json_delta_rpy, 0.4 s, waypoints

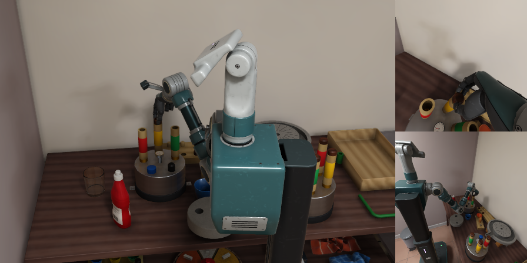R 306 -643 1090, 21 4 -98, 18 -98 0, 23, tips 15 26 124, 23 64 125, 6 64 125, -10 43 56, -22 42 51. Base. Camera 128 1001 2010, 1 -86 -51, -100 -2 1

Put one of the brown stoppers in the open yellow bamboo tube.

{"arm": {"position": {"x": -0.1, "y": 0.8, "z": -7.2}, "rotation": {"roll": -1.4, "pitch": -0.8, "yaw": 0.0}, "grip": 0.08, "thumb": {"thumb_x": 2.2, "thumb_y": 25.0, "thumb_z": -8.1}, "index": {"index_x": -2.0, "index_y": -13.7, "index_z": -4.2}, "middle": {"middle_x": -0.2, "middle_y": -10.6, "middle_z": -4.0}, "ring": {"ring_x": -0.1, "ring_y": 0.3, "ring_z": -0.3}, "little": {"little_x": 0.8, "little_y": -0.8, "little_z": 0.7}}}
